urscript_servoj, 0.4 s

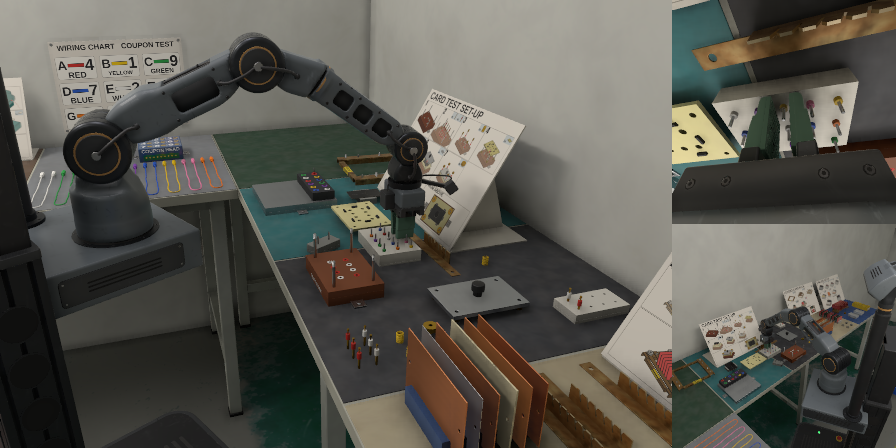R joints 31 58 69 0 53 -5, 552 -297 44, 0 0 -100, -44 -90 0, 14. Torso joints 523. Base. Camera -334 -1030 557, 63 67 -40, 73 -69 -1
servoj([0.5433, 1.0072, 1.2032, 0.0047, 0.9334, -0.0887])
rq_move(218)
set_torso([0.523])
set_base([0.000, 0.000, 0.0000])

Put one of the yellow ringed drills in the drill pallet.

rq_move(255)
set_base([0.000, 0.000, 0.0001])
